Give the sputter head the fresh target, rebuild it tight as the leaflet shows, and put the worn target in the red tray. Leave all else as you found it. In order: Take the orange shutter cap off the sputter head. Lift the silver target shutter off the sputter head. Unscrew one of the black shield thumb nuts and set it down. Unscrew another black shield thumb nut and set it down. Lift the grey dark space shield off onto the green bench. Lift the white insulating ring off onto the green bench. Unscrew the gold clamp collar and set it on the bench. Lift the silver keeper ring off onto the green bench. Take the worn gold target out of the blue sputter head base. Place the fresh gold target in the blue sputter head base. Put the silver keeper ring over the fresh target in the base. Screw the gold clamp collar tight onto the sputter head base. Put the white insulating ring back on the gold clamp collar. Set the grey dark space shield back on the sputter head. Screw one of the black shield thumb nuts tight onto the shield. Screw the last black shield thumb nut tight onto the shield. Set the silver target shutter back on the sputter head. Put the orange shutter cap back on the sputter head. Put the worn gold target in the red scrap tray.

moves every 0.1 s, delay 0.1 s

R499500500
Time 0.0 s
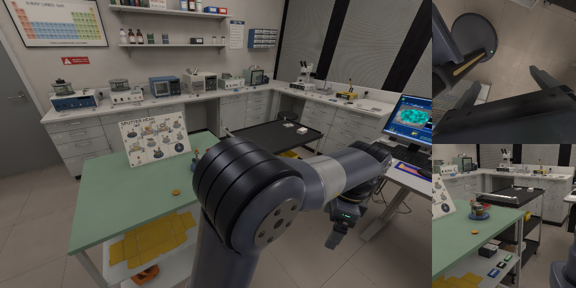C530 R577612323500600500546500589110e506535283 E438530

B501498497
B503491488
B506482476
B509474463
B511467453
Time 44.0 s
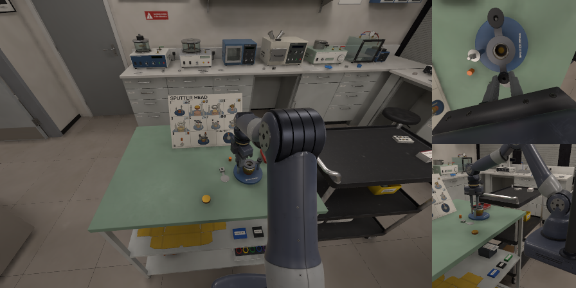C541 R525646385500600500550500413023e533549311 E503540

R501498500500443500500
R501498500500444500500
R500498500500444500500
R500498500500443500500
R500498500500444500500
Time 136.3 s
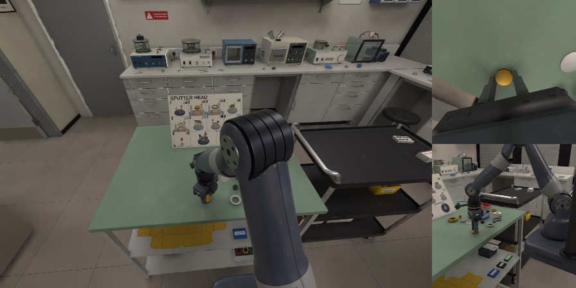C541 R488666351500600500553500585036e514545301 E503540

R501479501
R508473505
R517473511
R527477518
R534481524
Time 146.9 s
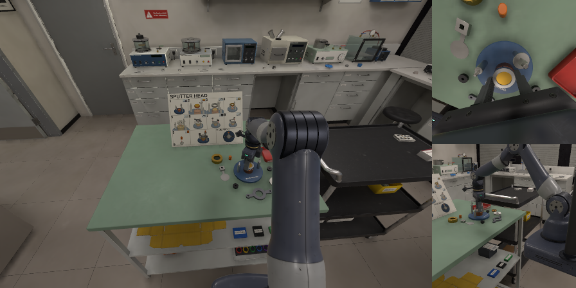C541 R538654388500600500553500585046e538552316 E503540

hold
hold
hold
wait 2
R501502499500504500500
R501504499500508500490
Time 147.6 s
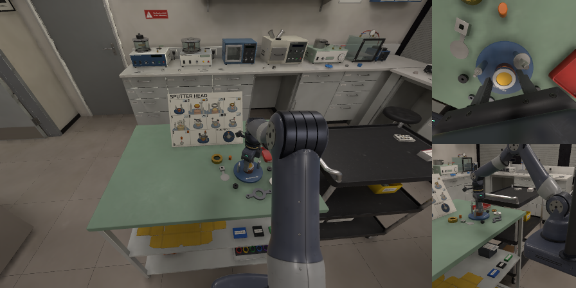C541 R537654388500600500554500584056e538552316 E503540

R501503499500506500500
R500501499
hold
hold
R500500498499500502500
R500500498498500503500
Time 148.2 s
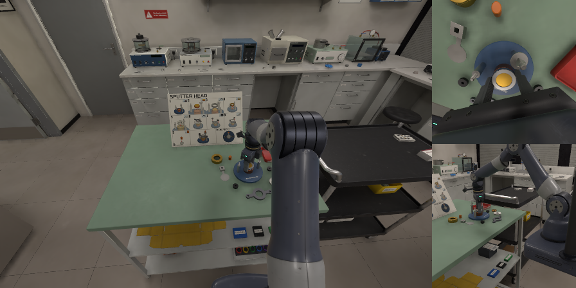C541 R538655388500600500559500580048e538553316 E503540

R500500498498500502500
R500501498498500500507
hold
hold
hold
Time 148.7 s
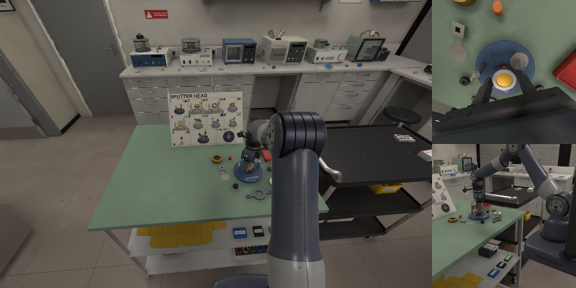C541 R538656388498600497559503580055e539554317 E503540

hold
hold
R500482500
R500465500
R500457499
R498459500500500500517
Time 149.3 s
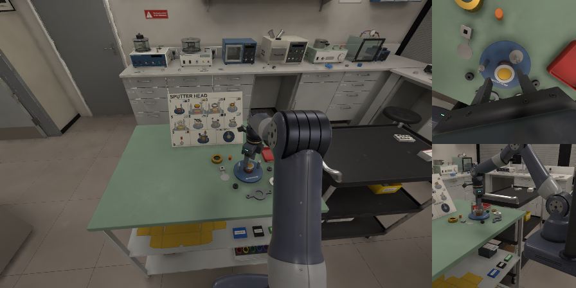C541 R537646388498600497559503580055e538551315 E503540

R487467507502498499500
R474481515503495498500
R464498520502493499500
R460512522501492500500
R458521522500491500500
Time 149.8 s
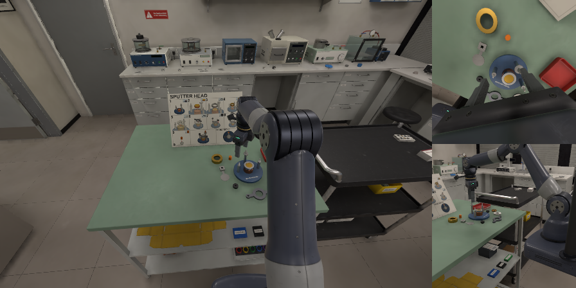C541 R525636395500600500553500585072e534551314 E503540

R460524521500492500500
R462526520500493501500
R463527519501493501500
R469530515501494500500
R478530511501495500500
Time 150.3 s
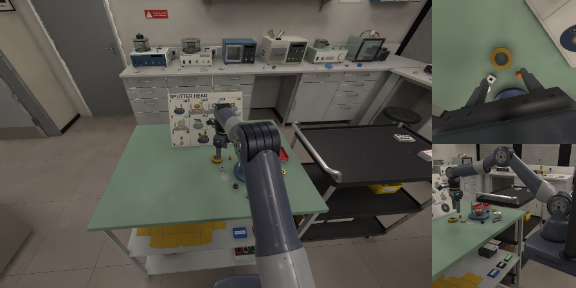C541 R503650406500600500540500592072e523567327 E502540

R490522505
R498512501
R501504499
hold
hold
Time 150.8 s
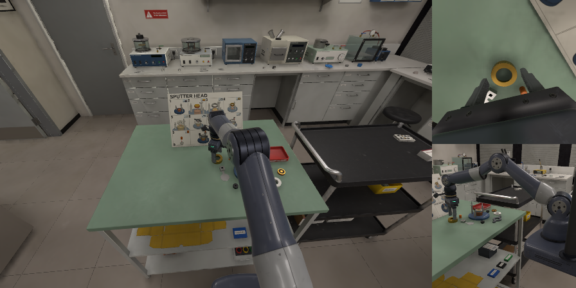C541 R499659409500600500537500593072e519574331 E503540

hold
hold
R501507499
R500515499500500500480
R500512499
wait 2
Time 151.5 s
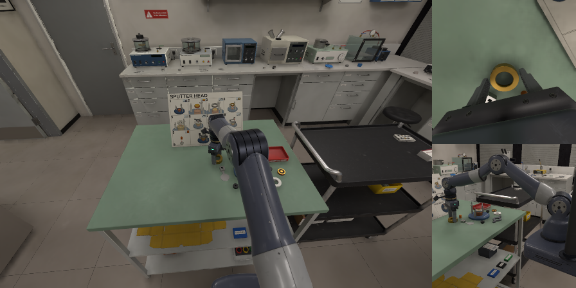C541 R499663409500600500537500593063e519576332 E503540

hold
hold
R501499499500500500492
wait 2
R501489499
R502479498
R510469494
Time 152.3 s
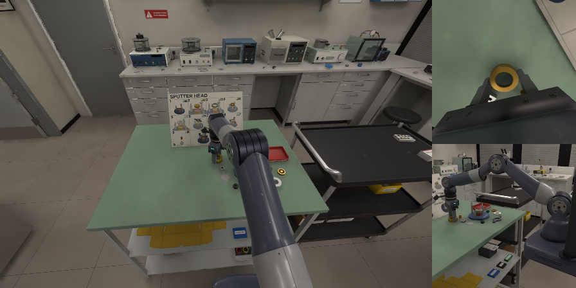C541 R499660409500600500537500593058e519575332 E503540

R519465490500499500500
R530464484500498501500
R538468479500497500500
R542469476500497500500
R542470476499497500500
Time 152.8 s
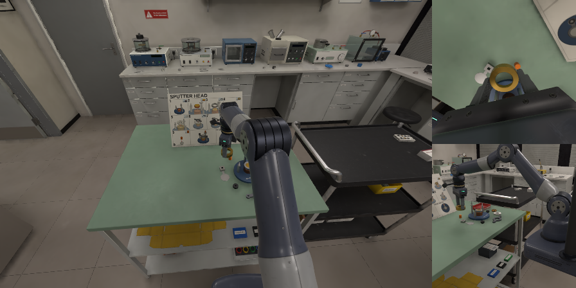C541 R513643401500600501534500594058e526561323 E502540

R543470476499498500500
R542476477499498500500
R539490479500497500500
R530507483
R516520490500499499500
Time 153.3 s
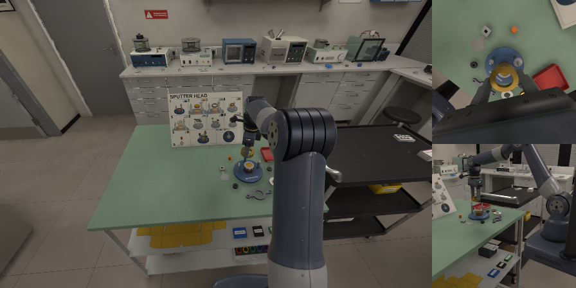C541 R535634389499600500529500596058e536548311 E502540

R506527496
R501529499
R500525499
R500515498
R500506499
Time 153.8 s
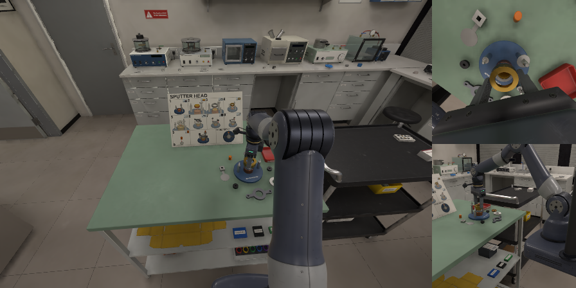C541 R538648388500600500528500596058e538550313 E503540

hold
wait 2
R501500499
R501506499e500507500
R501511499e500512500
R500509499e500511499
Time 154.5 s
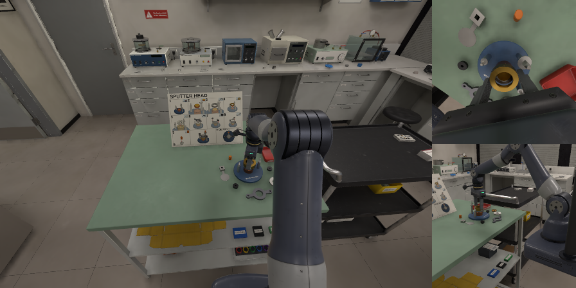C541 R538649388500600500529500596058e538551314 E503540

R500502499
hold
hold
hold
R501499498500523500505
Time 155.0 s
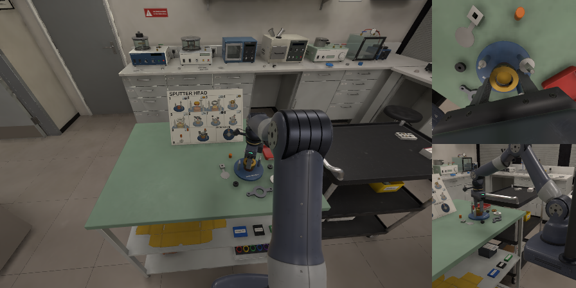C541 R538649388500600500529500596058e538551314 E503540

R501499499500547500500
R500499498500555500500
R500499498501554500500
R500499498501555500500
R500499498500555500500
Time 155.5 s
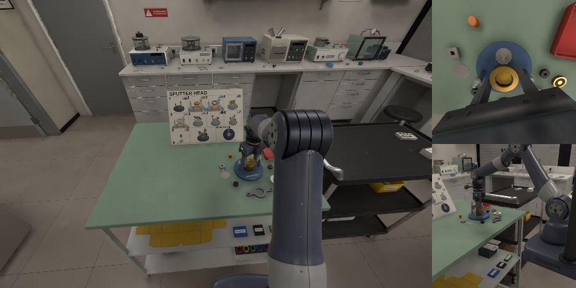C541 R538649388500600500592500540058e538551314 E502540

R500499498500554500500
R500499498500555500500
R500499498500556500500
R500499498500552500500
R500499498500532500500
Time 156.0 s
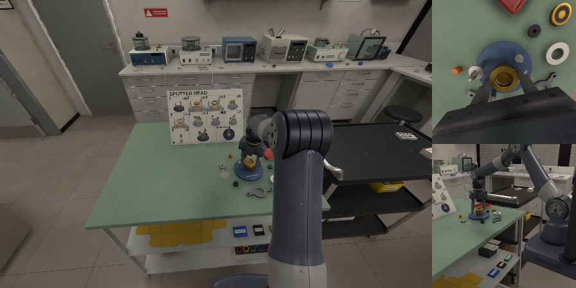C541 R538649388500600500581500441058e538551314 E503540

R500499498500510500500
hold
hold
R499498499500476500510
R500498499500453500504
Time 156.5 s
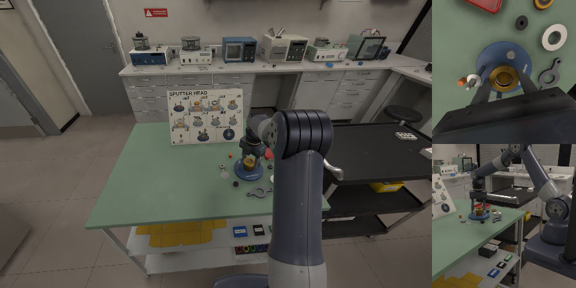C541 R538649388500600500572500431058e538551314 E503540

R500498499499445500500
R500499499499445500500
R500499499500445500500
R501499499500446500500
R501499499500445500500
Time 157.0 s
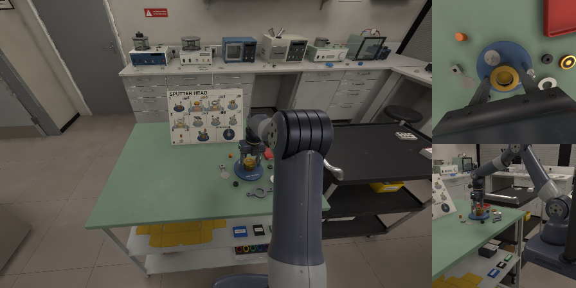C541 R537648388500600500597500526062e538550314 E503540

R500499499500445500500
R500499499500445500500
R500500499499452500492
R501500499500492500500
R501499499501533500500
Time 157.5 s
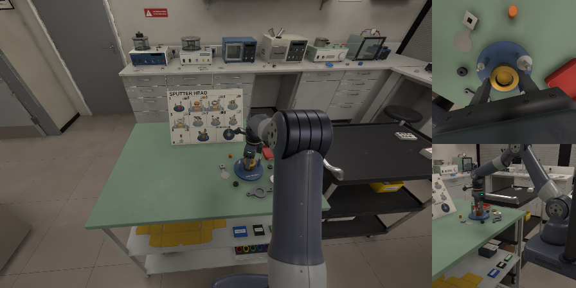C541 R538648388500600500539500592058e538551314 E503540

R500499499500552500500
R500499499500556500500
R500499498501555500496
R500499498501554500500
R500499498500555500500
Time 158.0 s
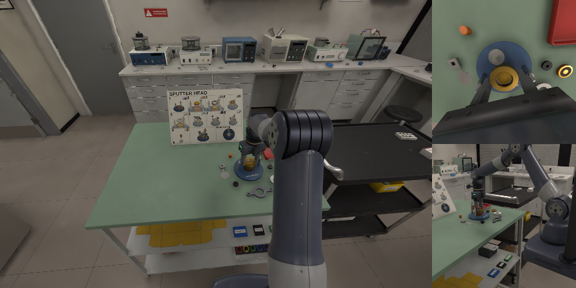C541 R538649388500600500598500521058e538551314 E503540

R500499498500556500500
R500499498500556500500
R500499498500547500510
R500499498500509500504
R500499499500468500500
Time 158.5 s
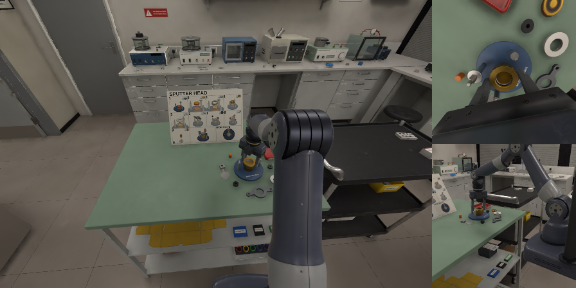C541 R538649388500600500577500436064e538550314 E502540

R500499499500449500500
R500499499499445500500
R500499499499445500500
R501500499500445500500
R501499499500444500500
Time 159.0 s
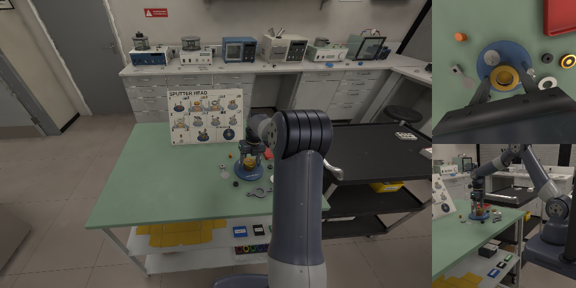C541 R537648388500600500597500526062e538551314 E503540

R500499499500445500500
R500500499500446500500
R501499499500453500493
R501499499500492500500
R500499500500533500500
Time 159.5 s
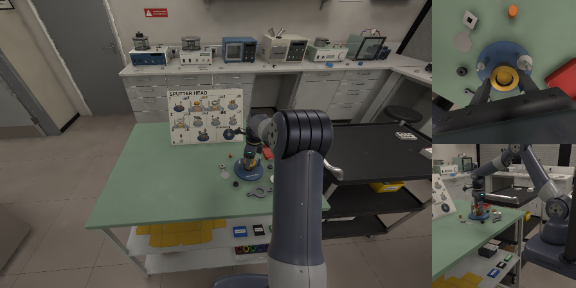C541 R538648388500600500539500592058e538551314 E503540

R500499499500551500500
R500499499501556500500
R500499499501556500496
R500499499500556500500
R500499499500554500500
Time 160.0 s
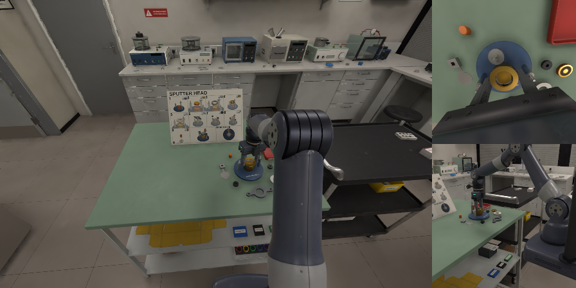C541 R538649388500600500598500521058e538551314 E503540

R500499499501555500500
R500499499501556500500
R500499499500548500510
R500499499500508500504
R500499499500467500500
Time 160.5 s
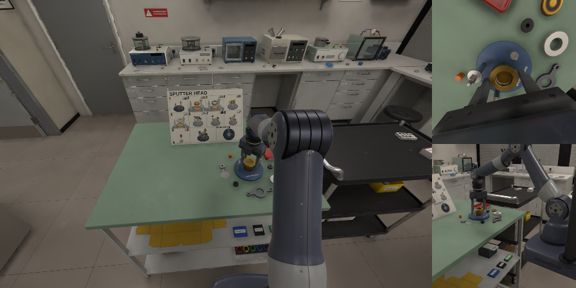C541 R538649388500600500576500435066e538551314 E503540

R500499499500449500500
R501500499500445500500
R501500499500444500500
R501499499500445500500
R500499499500445500500
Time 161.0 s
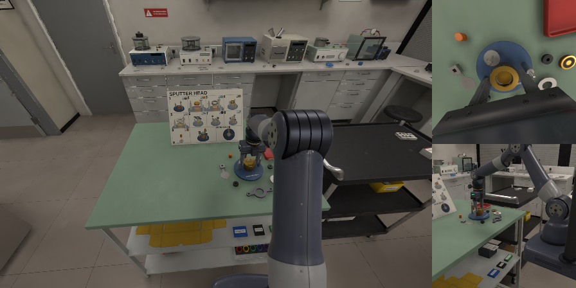C541 R538649388500600500597500526062e538551314 E503540

R500499499500444500500
R500499499499446500500
R501499499499453500493
R501500499500492500500
R500500499501533500500
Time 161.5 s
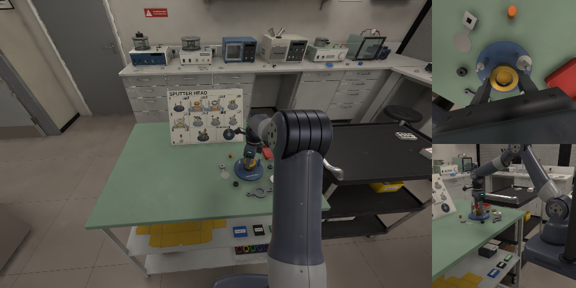C541 R538649388500600499539501592059e538551314 E503540

R500500499501551500500
R500500499500554500495
R500500499500555500500
R500500498500556500500
R500500498501556500500
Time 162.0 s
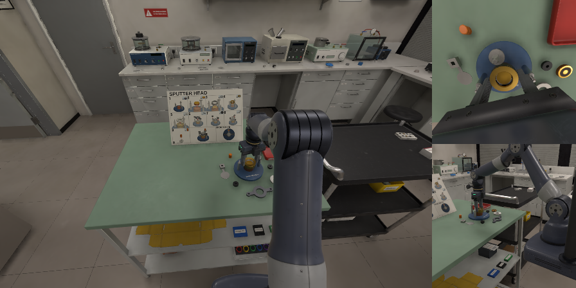C541 R538649388500600500598500520059e538551314 E503540

R500500498501554500500
R500499498500555500500
R500499498500547500510
R500499498500508500503
R500499499500467500500
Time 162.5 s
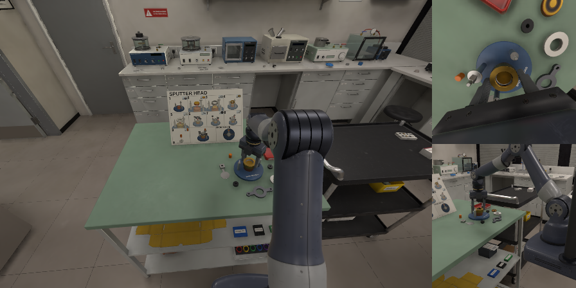C541 R538649388500600500577500436063e538550314 E502540

R500499499499449500500
R500500499499446500500
R500500499500445500500
R501499499500445500500
R501499499500444500500
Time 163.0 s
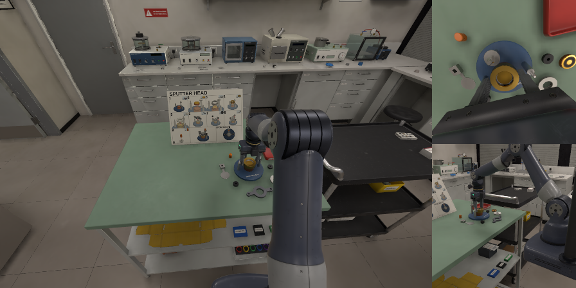C541 R537649388500600500597500526062e538551314 E503540

R501499499500445500500
R500499499499446500500
R500499499499452500493
R500500500500492500500
R500499499501533500500
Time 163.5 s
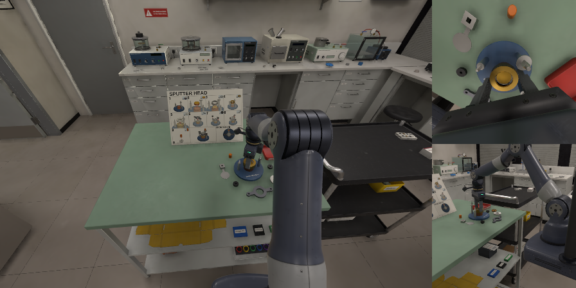C541 R538649388500600500539500592058e538551314 E503540

R500499499501552500500
R500499499500554500496
R500499499500555500500
R500499499501554500500
R500499499501556500500
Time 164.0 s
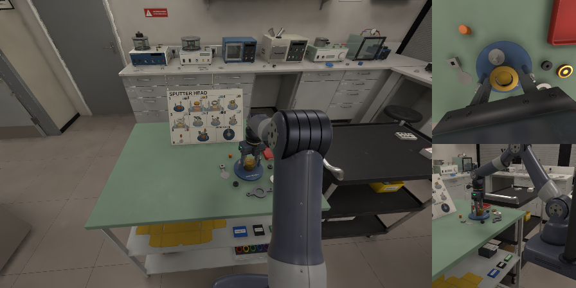C541 R538649388500600500598500521058e538551314 E503540

R500499499500556500500
R500499499500554500500
R500499499501551500500
R500499499501532500500
hold
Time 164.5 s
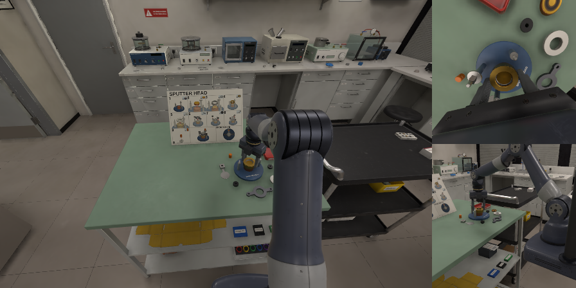C541 R538649388500600500572500430058e538551314 E503540

hold
hold
R500499499500477500510
R500499499500454500504
R500499499500445501500
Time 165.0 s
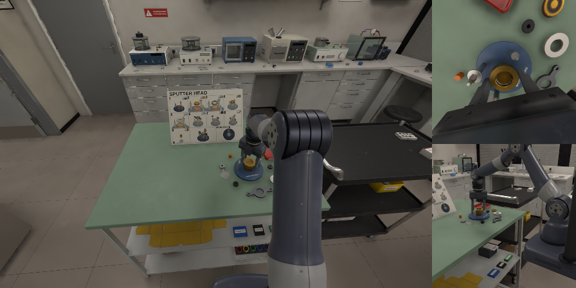C541 R538649388501600500584500446066e538551314 E502540

R500500499499445501500
R501500499500445500500
R500499499500445500500
R500499499500446500500
R500500499500446500500
